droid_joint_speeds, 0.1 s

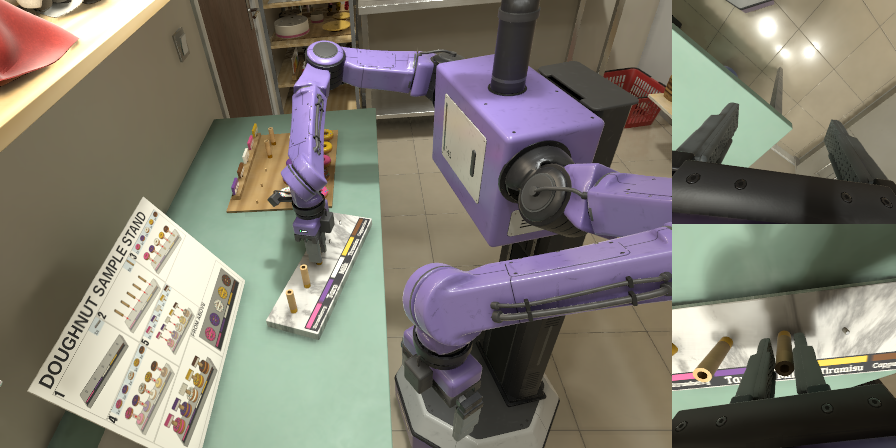R joints 103 19 70 100 -55 -86 -51, 450 -11 62, 0 0 -100, -46 -89 0, 23. L joints 31 125 146 127 89 89 -172, 334 440 171, 0 0 -100, -34 94 0, 94. Torso joints 778. Base. Camera 472 741 780, -7 -76 -65, -98 18 -10

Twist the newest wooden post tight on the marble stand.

[-0.32, 0.08, 0.34, -0.01, -0.14, -0.36, -1.90, 0.75, 0.00, 0.00, 0.00, 0.00, 0.00, 0.00, 0.01, 0.00, 0.001, 0.000, 0.000, 0.00]
